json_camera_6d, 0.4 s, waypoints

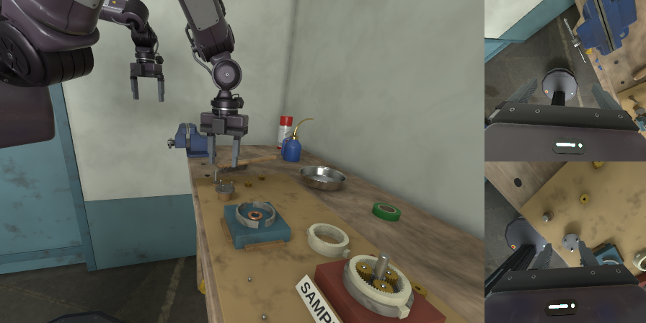R -50 -3 569, -6 95 31, 96 14 -24, 52. L -365 -249 843, -6 95 31, 94 16 -30, 110. Base. Camera 291, 6 -95 -31
{"right": {"position": [-0.050, -0.003, 0.569], "rotation": [0.272, -0.286, 0.919, 0.960, 0.142, -0.240], "gripper": 0.052}, "left": {"position": [-0.365, -0.249, 0.843], "rotation": [0.334, -0.277, 0.901, 0.941, 0.160, -0.299], "gripper": 0.110}, "base": [0.000, 0.000, 0.000]}

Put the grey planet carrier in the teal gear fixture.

{"right": {"position": [-0.040, 0.027, 0.565], "rotation": [0.249, -0.289, 0.924, 0.967, 0.136, -0.217], "gripper": 0.052}, "left": {"position": [-0.365, -0.249, 0.843], "rotation": [0.334, -0.276, 0.901, 0.941, 0.160, -0.299], "gripper": 0.110}, "base": [0.000, 0.000, 0.000]}
